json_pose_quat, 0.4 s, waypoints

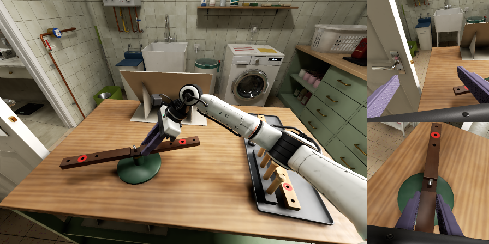R 530 2 94, 6 64 -77, 100 -8 1, 33. L 450 397 331, 89 -16 -42, -17 -98 0, 128. Base. Camera 152 -25 502, 74 -23 -63, -30 -95 0
{"right": {"position": [0.530, 0.002, 0.094], "rotation": [0.227, -0.691, -0.638, -0.253], "gripper": 0.033}, "left": {"position": [0.450, 0.397, 0.331], "rotation": [0.048, 0.840, -0.073, 0.535], "gripper": 0.128}, "base": [0.000, 0.000, 0.000]}

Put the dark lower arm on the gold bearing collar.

{"right": {"position": [0.530, 0.002, 0.092], "rotation": [0.227, -0.692, -0.637, -0.252], "gripper": 0.000}, "left": {"rotation": [0.048, 0.839, -0.074, 0.536]}}
